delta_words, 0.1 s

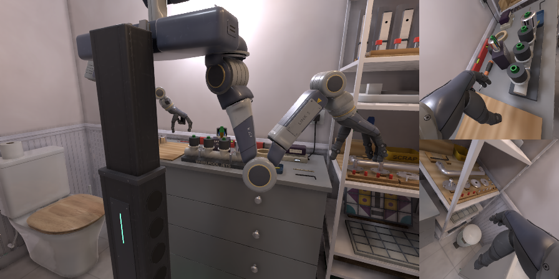R 424 200 603, -1 100 0, 100 1 2, 96, tips 15 -12 123, 21 106 124, 4 106 125, -13 107 122, -28 104 102. L -162 233 1191, 1 100 0, -93 1 -37, 77, tips 15 -1 124, 24 -92 125, 7 -92 125, -10 -40 66, -21 -39 59. Base. Camera 388, 0 24 97, 100 1 0

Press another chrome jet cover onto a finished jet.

R right 0 tipaway 0 L left 46 down 11 away 24 ccw 2 open 1t500501500i500500500m500500500r500500500l500500500 B500500500
